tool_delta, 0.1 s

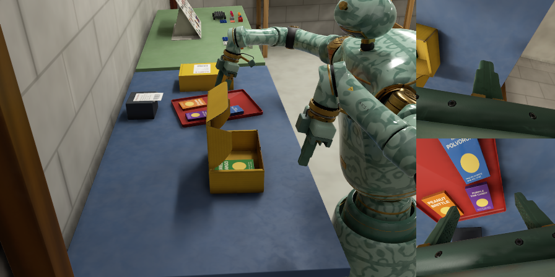R 20 642 1514, -33 94 -7, 22 0 -98, 87. L 205 556 850, -26 97 -1, 2 0 -100, 0. Base. Camera 768, -2 50 87, 100 5 0

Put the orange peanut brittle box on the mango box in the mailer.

R487451504499500496497 L500500500 B500500500
